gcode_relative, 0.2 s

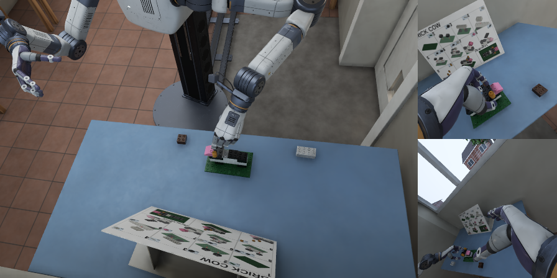R 539 -48 341, -19 96 -19, 98 19 -3, 96, tips 15 -12 123, 21 106 124, 4 106 125, -13 107 122, -28 104 102. L 410 447 122, 8 -28 -96, -99 -15 -4, 28, tips 15 -17 125, 15 -77 126, 7 -44 74, -10 -40 66, -22 -39 59. Base. Camera 838 742 1002, -40 -31 -86, -48 87 -9

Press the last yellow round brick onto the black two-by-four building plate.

T2 G91 G1 X-15.4 Y17.0 Z22.1 A0.0 B0.0 C0.0 S39.1
